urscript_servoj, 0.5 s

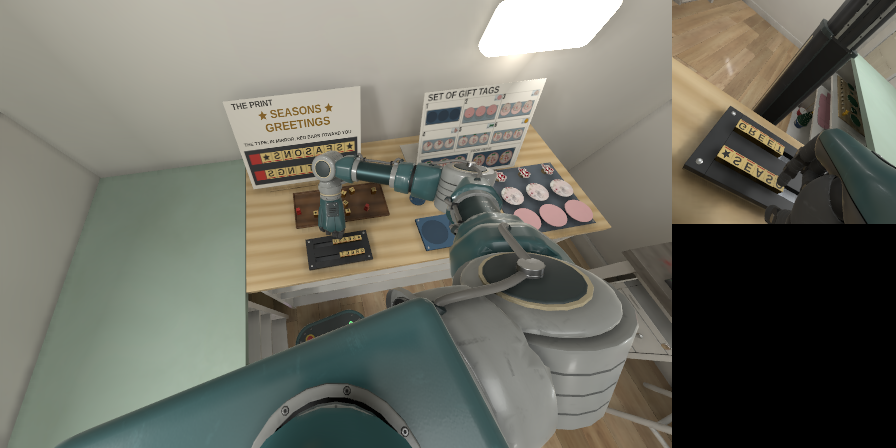R joints 47 38 -73 87 90 -95 -119, 388 -129 858, 1 0 -100, -97 26 -1, 12, tips 15 27 125, 15 64 125, 7 44 63, -10 42 57, -22 42 52. Torso joints 821. Base. Head -20 64. Camera 111 -25 1521, 41 -15 -90, -34 -94 0
servoj([0.8236, 0.6641, -1.2828, 1.5265, 1.5622, -1.6548, -2.0827])
rq_move(223)
set_thumb([0.015, 0.027, 0.125])
set_index([0.015, 0.064, 0.125])
set_middle([0.007, 0.044, 0.063])
set_ring([-0.010, 0.042, 0.057])
set_little([-0.022, 0.042, 0.052])
set_torso([0.821])
set_base([0.000, 0.000, 0.0000])
set_head([-0.3497, 1.1175])

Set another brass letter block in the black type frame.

servoj([0.9164, 0.5895, -1.1678, 1.0512, 1.6370, -1.6720, -2.1444])
rq_move(208)
set_thumb([0.015, 0.024, 0.124])
set_index([0.015, 0.069, 0.125])
set_middle([0.006, 0.043, 0.072])
set_ring([-0.010, 0.040, 0.065])
set_little([-0.022, 0.040, 0.058])
set_base([0.000, 0.000, 0.0002])
